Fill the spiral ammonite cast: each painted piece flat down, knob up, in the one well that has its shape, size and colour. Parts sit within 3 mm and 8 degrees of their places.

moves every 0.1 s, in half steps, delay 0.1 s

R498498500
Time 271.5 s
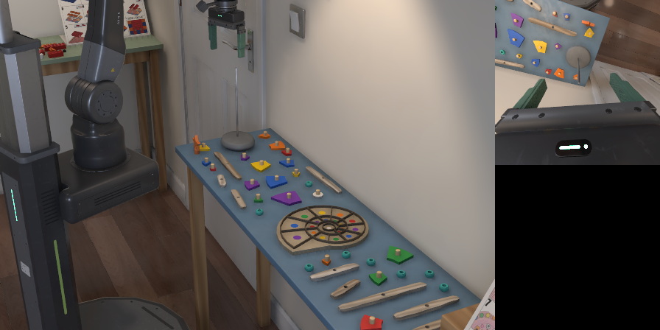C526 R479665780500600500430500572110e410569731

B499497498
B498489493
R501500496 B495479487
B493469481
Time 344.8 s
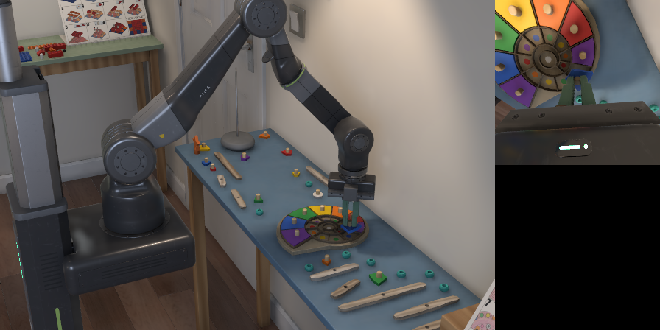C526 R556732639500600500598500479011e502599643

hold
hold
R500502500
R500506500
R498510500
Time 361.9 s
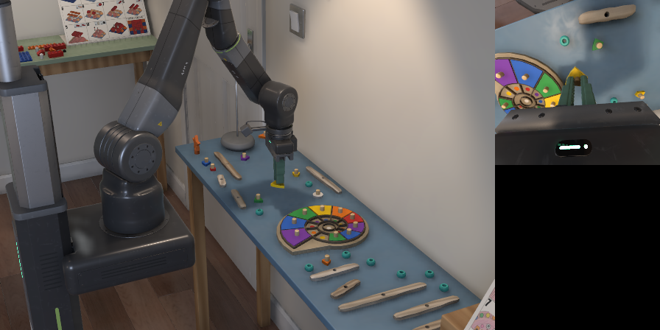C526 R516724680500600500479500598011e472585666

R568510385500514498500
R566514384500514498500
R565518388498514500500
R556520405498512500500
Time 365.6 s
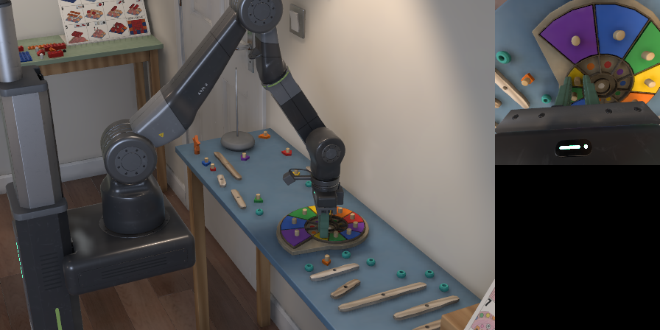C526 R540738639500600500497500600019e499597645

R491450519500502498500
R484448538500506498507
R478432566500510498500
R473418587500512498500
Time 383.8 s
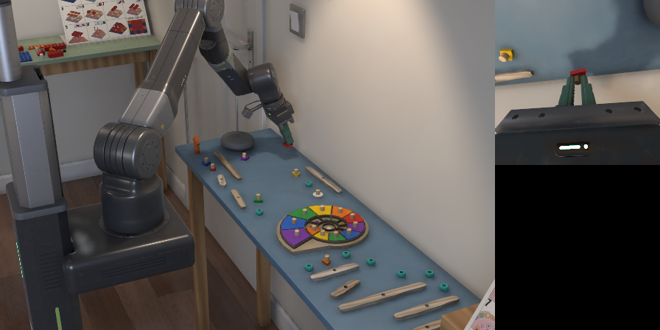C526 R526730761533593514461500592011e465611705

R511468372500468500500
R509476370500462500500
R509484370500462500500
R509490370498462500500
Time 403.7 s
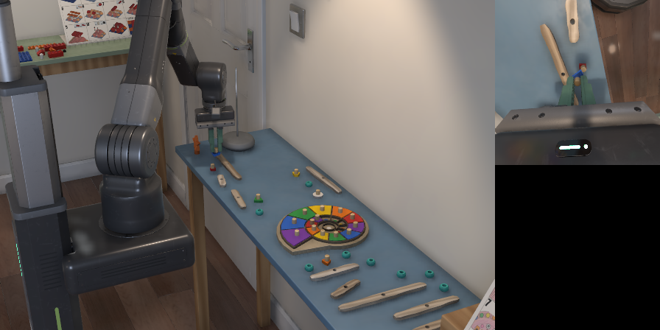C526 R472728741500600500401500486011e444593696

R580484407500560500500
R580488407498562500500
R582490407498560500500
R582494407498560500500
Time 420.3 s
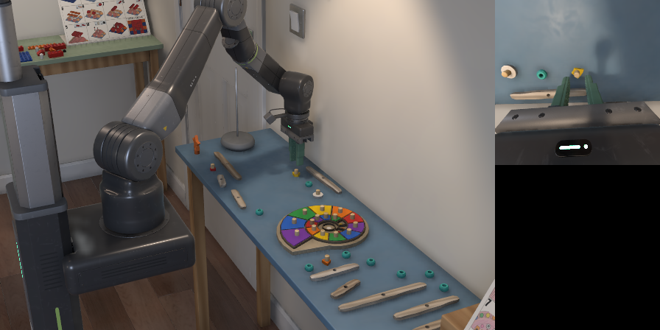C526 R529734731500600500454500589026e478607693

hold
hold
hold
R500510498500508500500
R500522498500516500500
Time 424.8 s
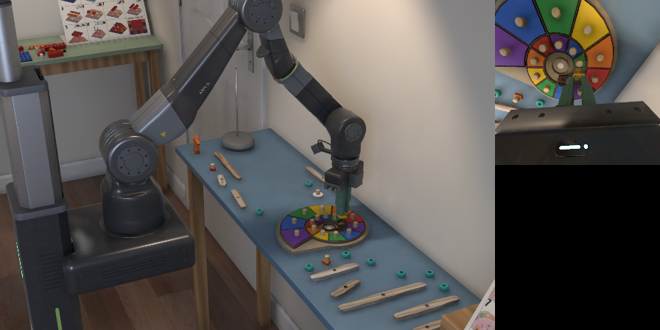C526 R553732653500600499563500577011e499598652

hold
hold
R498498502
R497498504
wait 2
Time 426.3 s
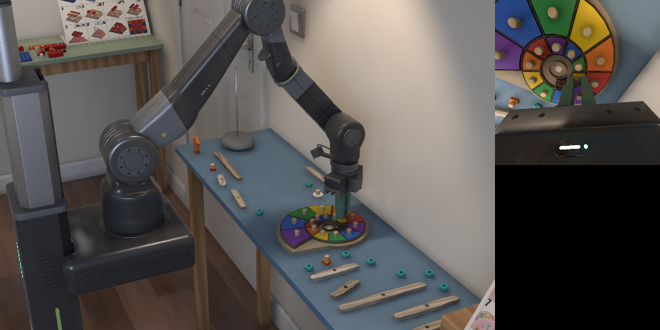C526 R553736654500600500563500578011e501600652

R498508500
R498510500
R498508500500500500510
R498502500500500500508
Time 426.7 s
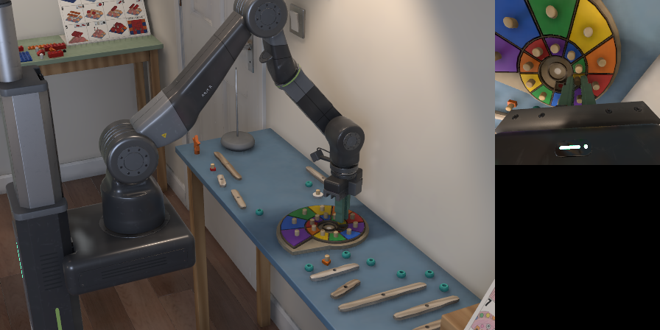C526 R553738654500600500563499577011e502602653

hold
hold
hold
hold
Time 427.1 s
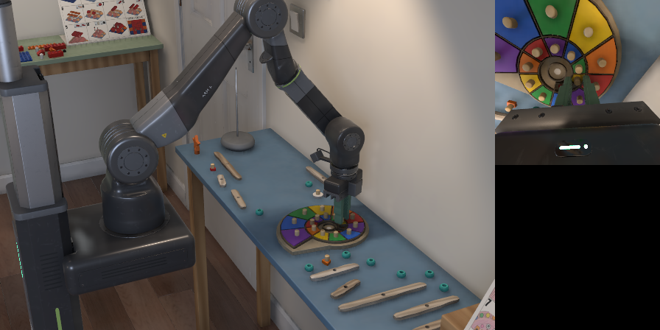C526 R553738654500600500563500577019e502602653

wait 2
R498480500
R497462495
R491458476
R485464453500500500507
R475474426500498500500
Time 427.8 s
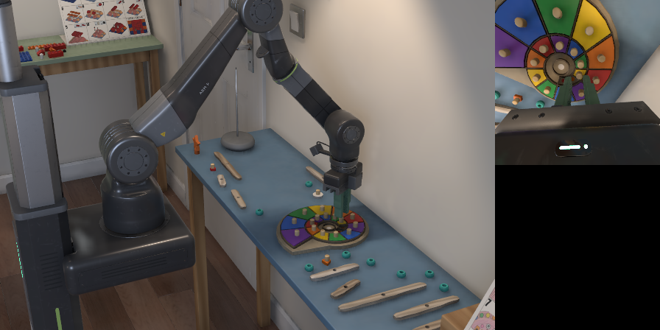C526 R553732652500600500563499577019e499598651

R466486402500496500500
R463496392500494500500
R463504392
R467512408498496502500
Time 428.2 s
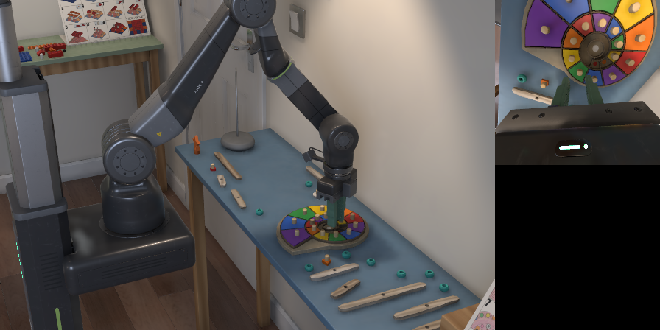C526 R546729632501600501561499579026e496592639

R474518427498496502500
R483520451
R488516470500498500500
R494508487
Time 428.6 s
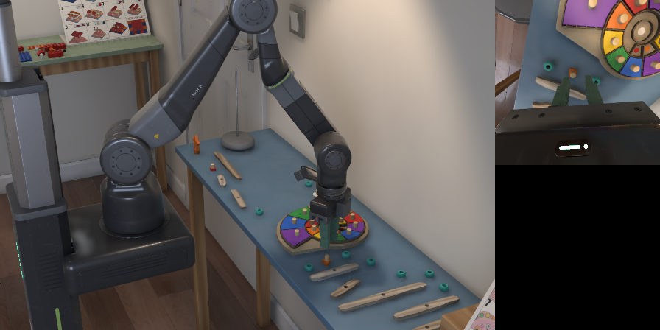C526 R541732616500600501559500581026e498593630

hold
hold
R498498502
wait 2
R498498502
hold
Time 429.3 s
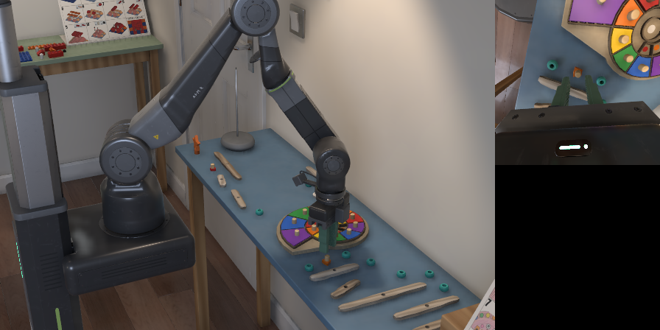C526 R540734614500600501559500581026e498594629

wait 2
R498510502
R498524502
R498528502
R498526502
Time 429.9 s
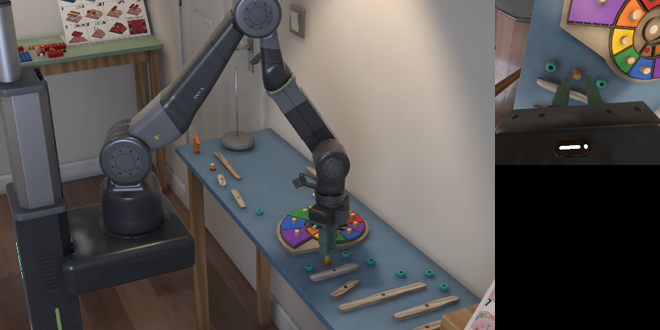C526 R540736615500600501559500581026e500595629

R498520500
R498512500
R498504500
R498500502
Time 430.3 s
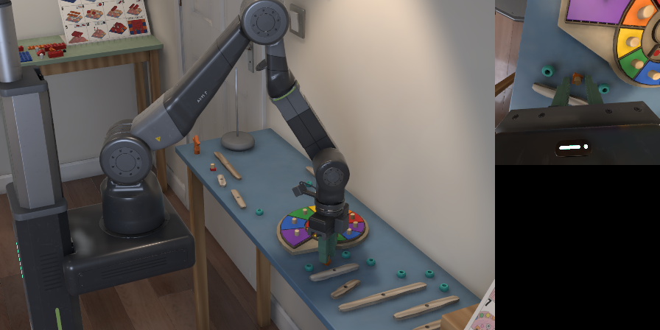C526 R540741615500600501559500581026e503599629

hold
R498498500498500500474
R498498500
hold
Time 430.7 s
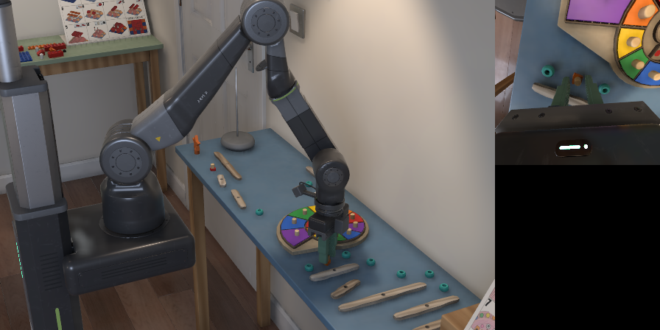C526 R540741614500600500559500581023e504599629

hold
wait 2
R498482502
R498466502500498498500
R499464504500488498500
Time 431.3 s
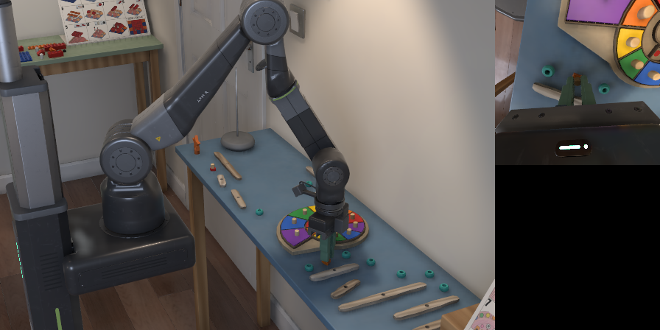C526 R540740615500600500559500581011e503598629

R501470508500476500500
R507470521500462502500
R511470534500448502500
R514474541500434500500
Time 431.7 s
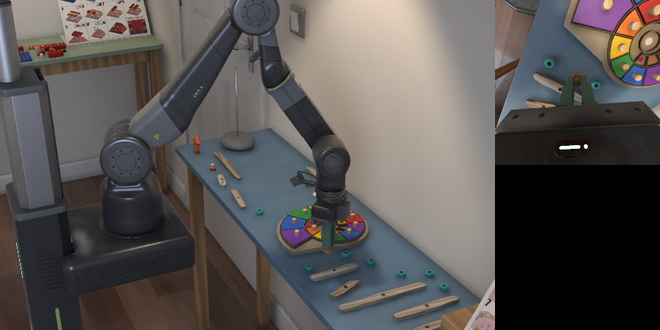C526 R541733617500600500543500590011e498593631

R514482544500422500500
R514488544502418500500
R515490547502416500500
R515494547500416500500
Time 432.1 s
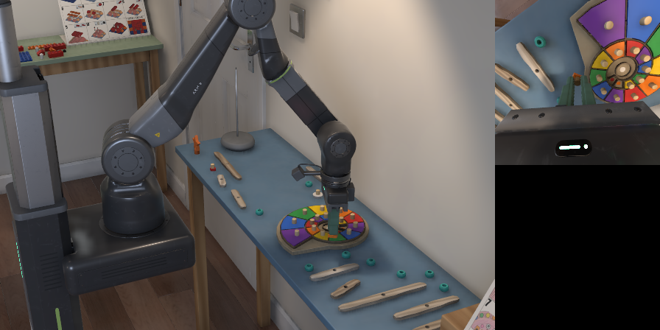C526 R545729626500600500489500599011e496592636

R515496547500416498500
R515500547500418498500
R515502547500418500500
R515506547500416500500
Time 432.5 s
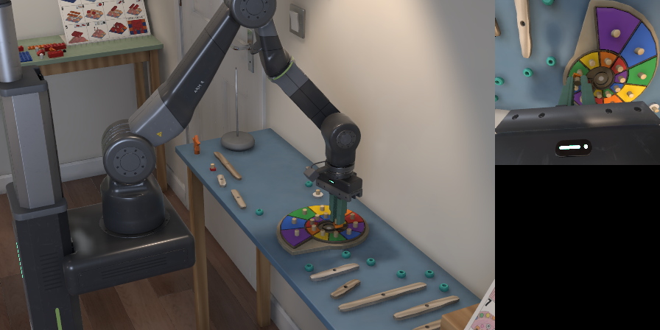C526 R549728637500600500432500573011e496593641

R515508547500418500500
R513510538500430500500
R510512530502444498500
R505510519502460498500
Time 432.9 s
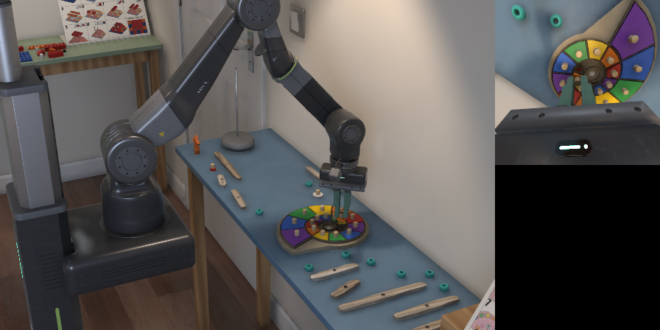C526 R552730646500600499402500522011e498596647

R502508510500472500500
R501504504500486500500
hold
hold
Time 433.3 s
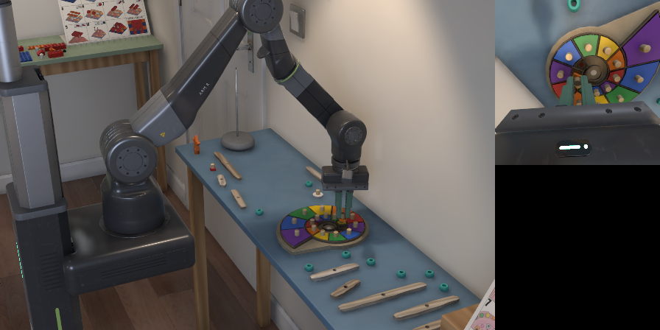C526 R553732649500600500400500499011e499598649

R498498500
hold
R498500500
R498506500
R498510500
R498510500
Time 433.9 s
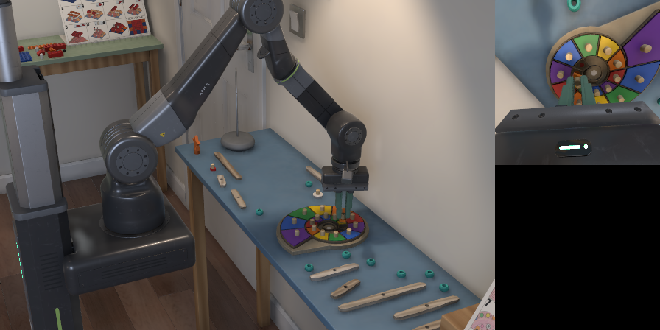C526 R553733649500600500400500500011e500598649

R498508500
R498510500
R498510500
R498510500
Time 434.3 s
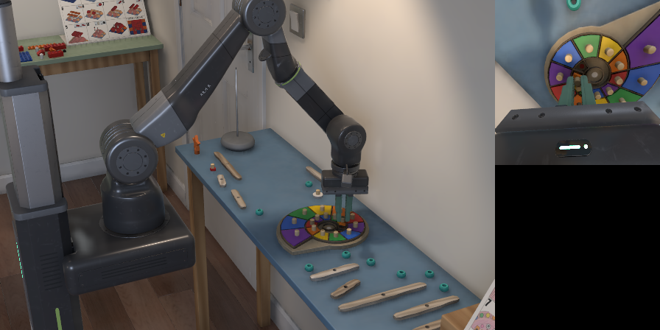C526 R553735649500600500400500500011e501600650

R498508500498498498500
R498508500
R498508500500500500510
R498504500502500500508
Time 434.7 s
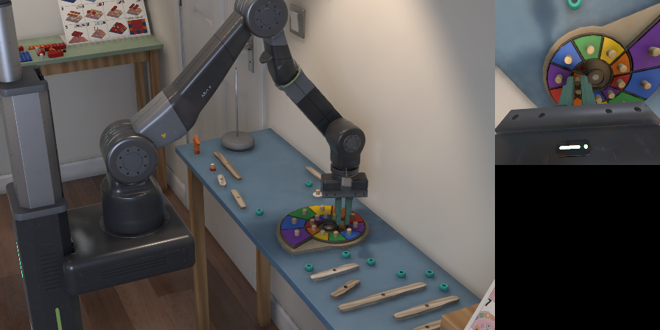C526 R553738649501600499400501499011e502601650

hold
hold
hold
hold
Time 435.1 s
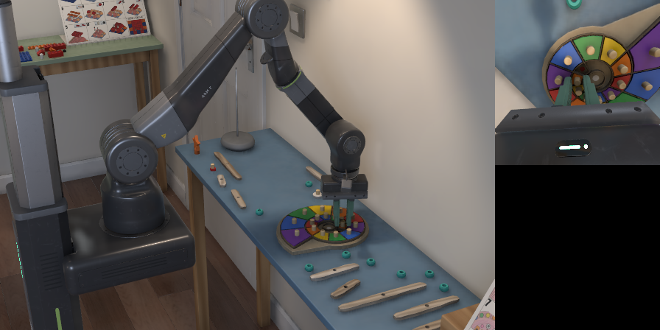C526 R553738649501600500400501499019e503602650

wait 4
R500500498
hold
hold
hold
R498480500
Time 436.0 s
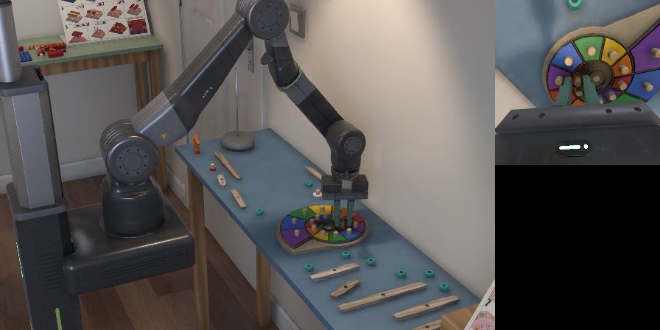C526 R554738649501600500400501499019e503602650

R495460503
R481454517500498502500
R464458535500496502507
R441464560500494500500
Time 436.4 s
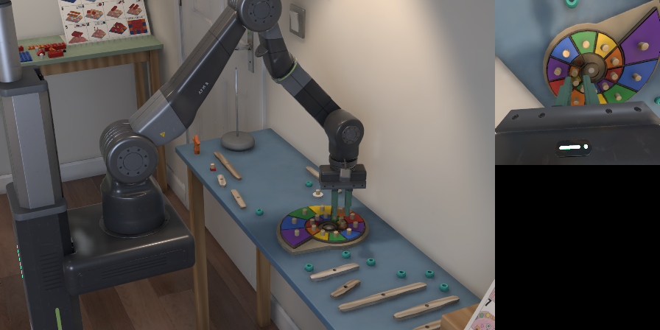C526 R551731652500600500400500498019e499597650

R423472582500492500500
R414480590500488500500
R414486590500486500500
R414490588500486500500
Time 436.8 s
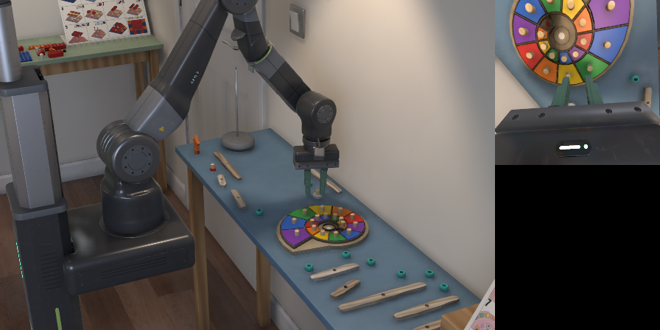C526 R535725669500600500400500490026e486590658

R412492588500486500500
R412496590502486500500
R414498590502486502500
R414500590500486502500
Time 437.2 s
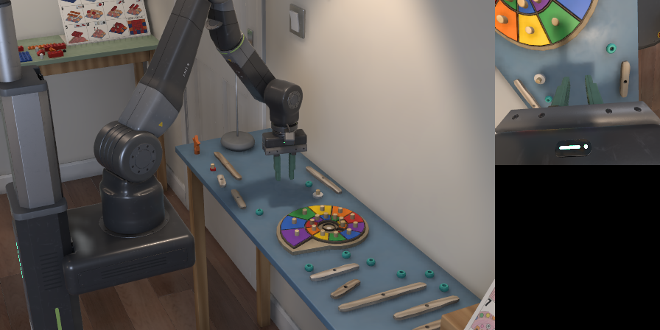C526 R516724689501600500402501480026e473587668

R414502590500486500500
R414504590502484500500
R414506588502484502500
R414508588502486502500
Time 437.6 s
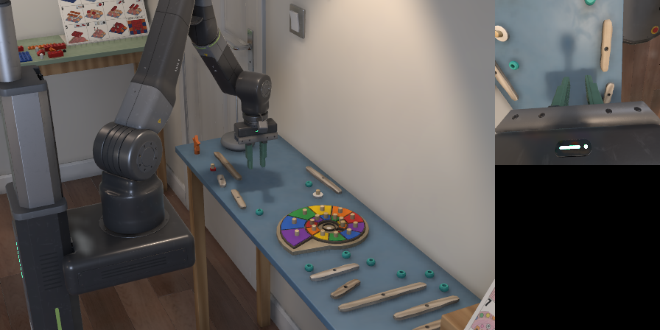C526 R497725709501600499405500469026e461587679

R416510591502486500500
R416516591502486500500
R416520587502486500500
R429522572502488502500
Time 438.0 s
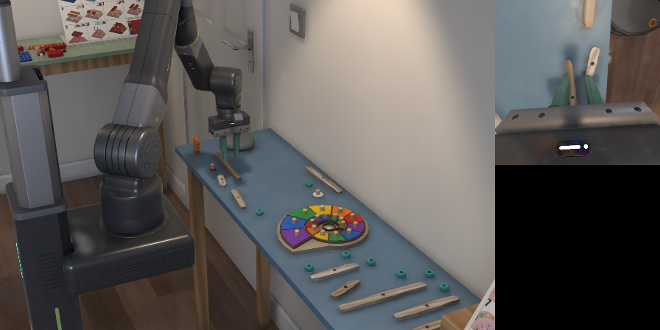C526 R479728729501600500409501459026e450590690

R445522559500490502500
R464520541500492500500
R476516525502496500500
R488510510
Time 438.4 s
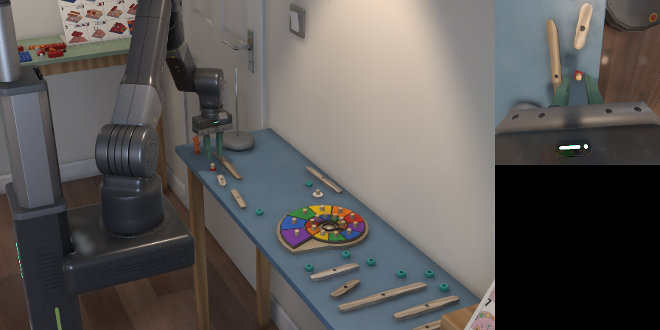C526 R468733741501600499412500453026e442595698

hold
hold
R500498498
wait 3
R501498496
hold
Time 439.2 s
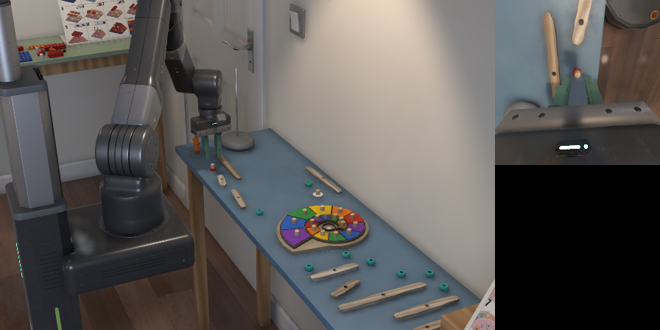C526 R467734742500600500412500453026e442596700

hold
hold
R500512500
R500524500
R500528498
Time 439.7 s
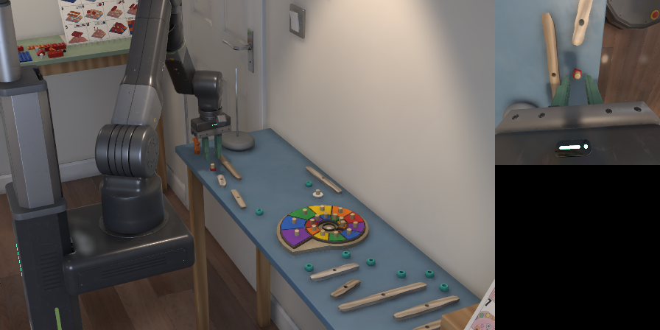C526 R467736742500600500412500453026e442597700

R498526498
R498520498
R500512498
R500504498
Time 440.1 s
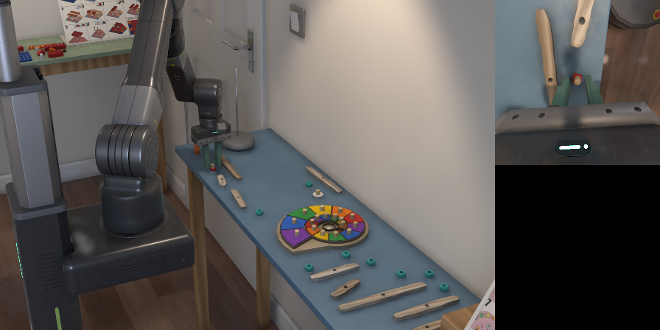C526 R467741742500600500412500453026e442601704

hold
R498498498500498500474
hold
hold
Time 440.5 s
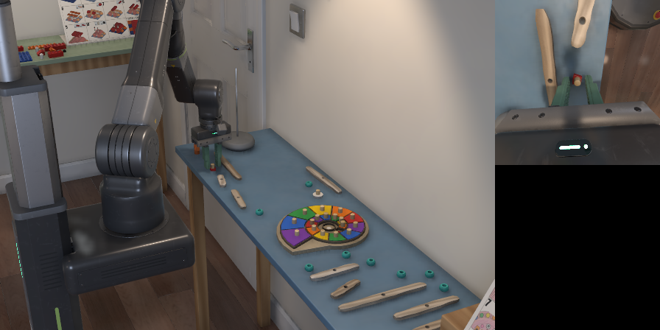C526 R467741742500600500412500452026e443601704

hold
hold
hold
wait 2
R500482498
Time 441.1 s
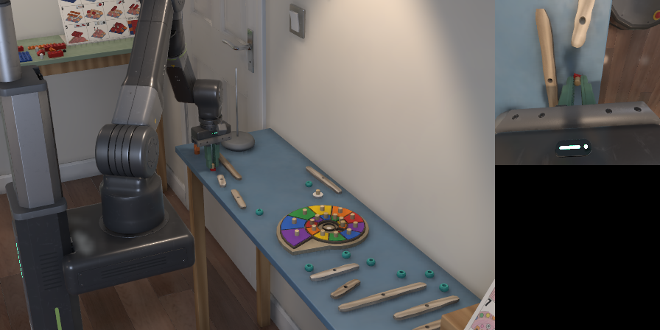C526 R467741742500600500412500452011e443601704

R503464496500502500500
R513452482500506500500
R527450466500510500500
R551454439500516500500
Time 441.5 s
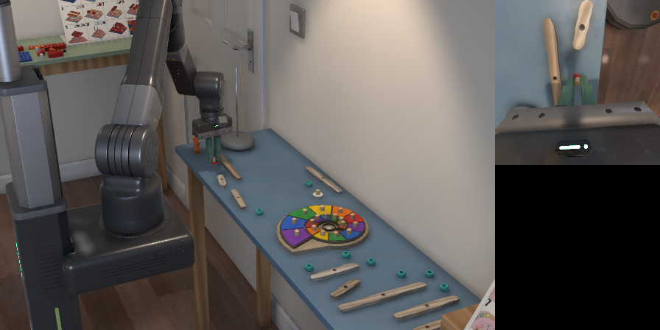C526 R469734739500600500411500455011e443597700

R571460417500522500500
R580468407500526500500
R583478403500530500500
R583484403498534498500
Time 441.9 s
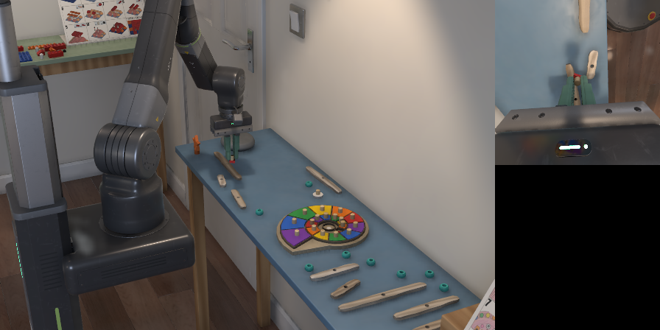C526 R485726722500600501404500471011e451589688

R583488403498534498500
R583492403498534500500
R585494401500534500500
R585496401500534498500
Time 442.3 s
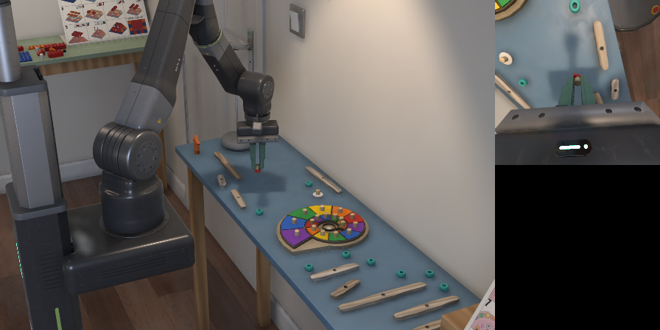C526 R503724701499600500400499496011e462585676

R583500401498534498500
R583502403498534500500
R585504403498534500500
R585508401498534498500
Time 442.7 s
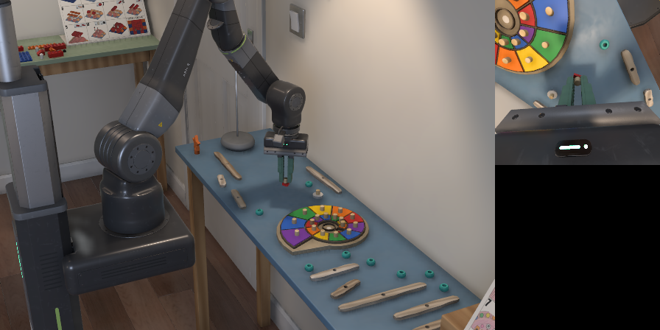C526 R521724679499600500402499522011e474586665

R585512403498534498500
R583514405500534500500
R580520407500532500500
R569522419498528498500
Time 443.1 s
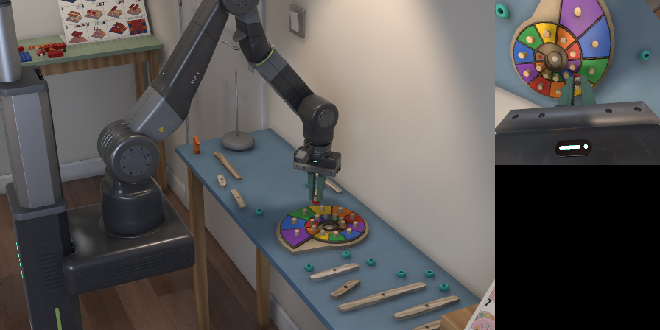C526 R539726658499600501411499546011e487590655

R554522435498522498500
R539520457498516500500
R524516473500512500500
R510510487
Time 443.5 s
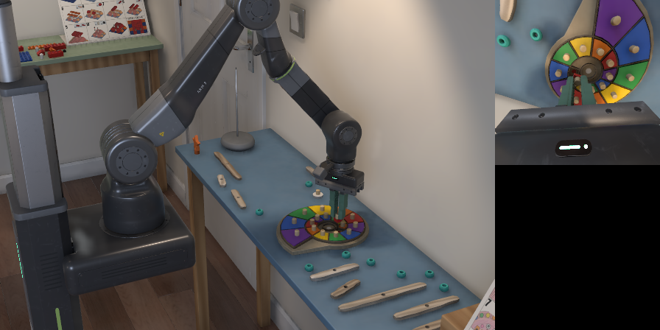C526 R550731646499600500420499559011e497596647

hold
hold
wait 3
R498498502
hold
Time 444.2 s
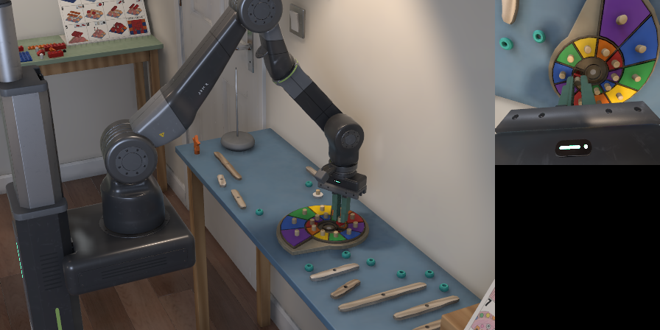C526 R551732645500600500421500561011e499597647

hold
hold
R498502502
R498506502
R498508500
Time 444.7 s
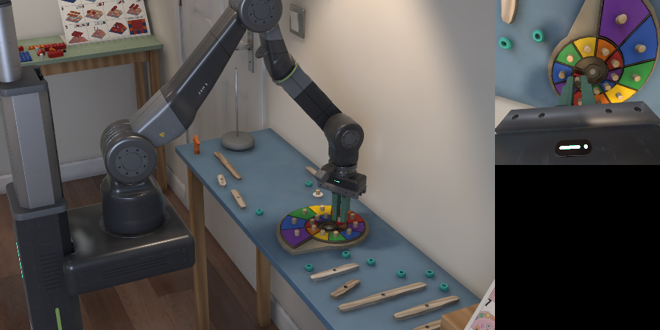C526 R551732645500600500420500561011e499597647

R498510500
R498510500
R498510500
R498508500
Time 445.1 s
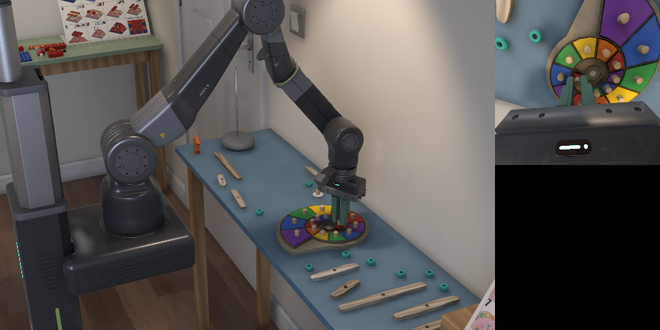C526 R551735645500600500420500561011e500599647

R498508500
R498510500
R498510500
R498508500500500500510
